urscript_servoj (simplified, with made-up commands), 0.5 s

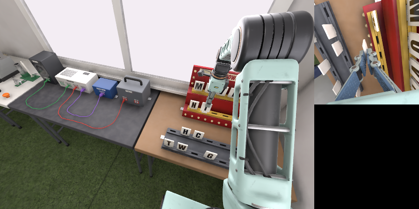R joints -16 40 -14 86 11 55 -91, 583 65 190, -1 -1 -100, 100 0 -1, 5. Torso joints 356. Base. Camera -5 161 752, 64 22 -74, 32 -95 0
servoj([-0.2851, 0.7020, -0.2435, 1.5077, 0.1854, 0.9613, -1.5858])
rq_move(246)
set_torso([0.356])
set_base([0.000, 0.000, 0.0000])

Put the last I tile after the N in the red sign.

servoj([-0.2529, 0.8355, -0.2351, 1.3276, 0.2021, 0.9950, -1.5911])
rq_move(255)
